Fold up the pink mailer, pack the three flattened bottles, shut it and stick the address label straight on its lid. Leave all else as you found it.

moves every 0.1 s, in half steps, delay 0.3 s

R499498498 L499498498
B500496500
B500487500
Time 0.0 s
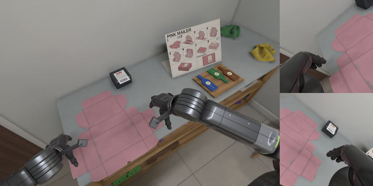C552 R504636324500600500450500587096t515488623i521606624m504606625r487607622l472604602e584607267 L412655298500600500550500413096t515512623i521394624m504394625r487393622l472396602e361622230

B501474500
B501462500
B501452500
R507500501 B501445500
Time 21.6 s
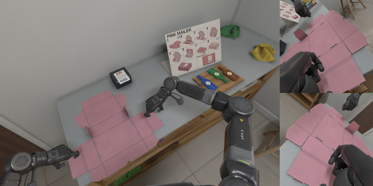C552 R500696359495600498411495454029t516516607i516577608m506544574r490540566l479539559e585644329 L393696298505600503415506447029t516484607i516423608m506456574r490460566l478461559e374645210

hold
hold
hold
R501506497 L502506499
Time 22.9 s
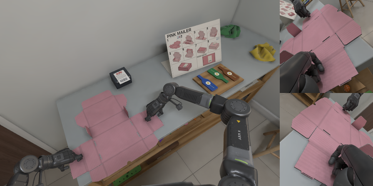C552 R500705358495600498412495454029t516516607i516577607m506544574r490540566l479539559e584648329 L394706298504600503415505448029t516484607i516424607m506456574r490460566l478461559e374649211

R494480492503500503500 L508480503505500502500
R494472492506500504500t499503499 L510472502506500504500t500497499i500499500
R492466492507500506500 L512464503509500505500i500501499
R489464490509500505500t499504498e506482499 L515462504509500505500t499496498
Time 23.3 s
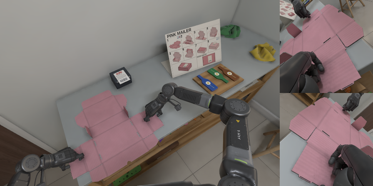C552 R499705358495600499412495454031t517514608i516577608m506544574r490540566l479539559e583648329 L395705299504600504415505447031t516486608i516422608m506456574r490460566l478461559e374649211

R484462488510500507500t499505497 L519462509511500504500t499495497
R477462484510500507500 L525464511511500504500
R474466481510500507500t499506497 L530464513511500506500t499495497
R469470479510500507500 L535468515511500506500t498494497
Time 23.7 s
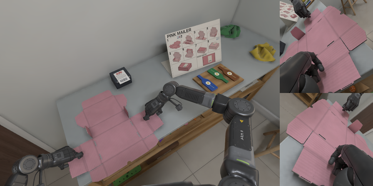C552 R498699357493600504411496454032t516514608i516577608m506544574r490540566l479539559e586646328 L396699299500600508415505447032t517486608i516423607m506456574r490460566l478461559e374647209

R469478479506500508500 L536476517511502500500
R473474484503500512500t500499500 L529476516511500495500t499500499e501494502
R474474481497500517500t500497501 L528474514512500488500t501503501
R471478480492500521500 L530476513514500483500
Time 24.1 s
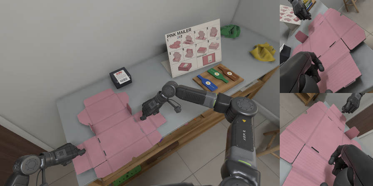C552 R493693354489599511411495454026t516520606i516577608m506544574r490540566l479539559e587644328 L401693302496599516415505448026t516480606i516423607m506456574r490460566l478461559e373645208

R472486482488500523500 L530486513513500481500t501503501
R470490483488500523500 L531492517513500479500
R470494483488500523500 L531494517514500478500
R470498481488500523500 L531498515514500478500
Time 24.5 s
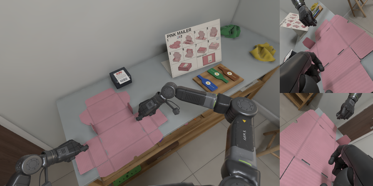C552 R487689351478597508413484454028t515517606i516577608m506544574r490540566l479539559e587644328 L407688305505597524416517449028t516482606i516423607m506456574r490460566l478461559e373645208

R472502482490500522500 L528502514513500479500
R475504483489500520500 L527506512511500480500
R480508485491500519500 L523508512512500482500
R484506488491502515500t500497502i499502502 L519506509511500484500t499503502i499497502
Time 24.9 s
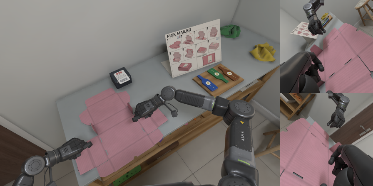C552 R480688347463593500416467456028t515517606i516577608m506544574r490540566l479539559e587648327 L413688309518593532419533451029t516483607i516423607m506456574r490460566l478461559e374649208

R490490491494508507500t500496504i499504504e503496501 L511492504t499504504i499497504
R493468494496516495500t501500500i500500499 L504472500t499503503i499497503e496488502
R490454487496526486500 L501454502e495474504
R480456476494532481500 L498446505498500501500t501497497i501503497
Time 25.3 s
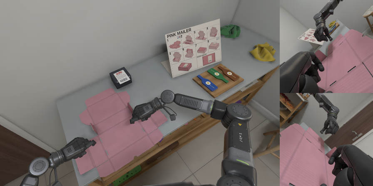C552 R476689345453588495420455460032t515515608i515579610m506544574r490540566l479539559e586653327 L418689312529588538424546454032t515486609i515420610m506456574r490460566l478461559e375656208

R467468466494534481500t500501499 L492452517494500505500t502492497i502508497
R455480459494536481500 L485458531487498510500t502489497i502511497
R450486452494536481500 L481468541485498511500t501489498i501510499
R448490447492536482500 L481474541483498512500t500492499i500505500
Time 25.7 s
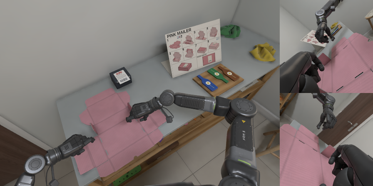C552 R473682342461592500411462476029t517516607i516578607m506544574r490540566l479539559e587645328 L418681313529588538424545453031t516485609i516421609m506456574r490460566l478461559e374652209

R450492446492536482500 L480482539484500514500t500499500i500501500
R451494445494538481500 L483486540484500514500t500501499i501504498m500500499r500500499
R460498445496540486500 L483494540484500514500t500504500i500502500m500500501r500500501
R468502442498540490500 L485500540484498514500t500498500m500500501e521472561
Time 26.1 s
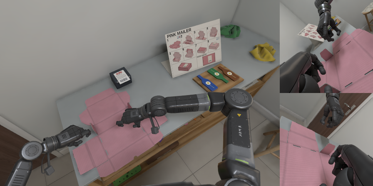C552 R464680333474596503404474499029t516517607i516578607m506544574r490540566l479539559e579634331 L414676320522593528422534448014t517473606i517432608m506456574r490460566l478461559e375646218

R479506444498542496500 L487506539486498513500t501493498i501506498m500500499r500500499l501500499e524474559
R488508444500542500500 L488510538486498513500t500499500i500501500m500500499r500499500l501500501
R496510443502542505500 L490516537483500512500t500498499i500503499l501500500
R501514443503540507500 L490522537484500514500t500501501i499497501m500500501r500500501l500500501
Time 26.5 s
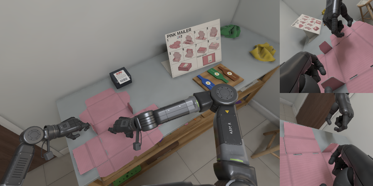C552 R457681323484599506405483525029t516517607i516578607m506544574r490540566l479539559e566629335 L410675328514597518419522445014t517475606i517433608m506456575r490460566l478461559e379641231

R503516444504540509500 L492524536486500513500t500500501i500498501
R504516446506540508500 L492524532488498512500
R505520447509540509500e405526494 L494520525489498509500
R506526449511540510500e398530488 L497514517492500506500
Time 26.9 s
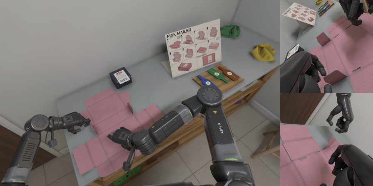C552 R456683312483598512416479550029t516517607i516578607m506544574r490540566l479539559e554632336 L407679335506600508418509443011t517472606i518435607m506456574r490460566l479461559e385638242

R506532456514538511500 L500506509495500504500
R508536459516534512500
R506540464519530513500e406546465
R506542469520524515500e396492459
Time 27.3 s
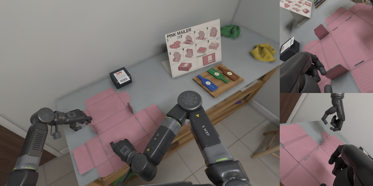C552 R457687303480595522434470569029t516517607i516578607m506544574r490540566l479539559e536638335 L405683340501600500418501443012t517472606i518434608m506456574r490460566l479461560e392638252

R504536474516518512500e389432449
R505524487515514509500e397402441
R503510497509510505500e437430456
Re476472480
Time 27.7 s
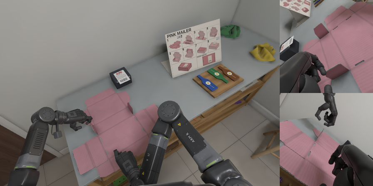C552 R457696296476589539453454575029t516517607i516578607m506544574r490540566l479539559e511640326 L405684340500600500418500442012t517472606i518434608m506456574r490460566l479461560e393638253

hold
R504500500 L503498501
hold
hold
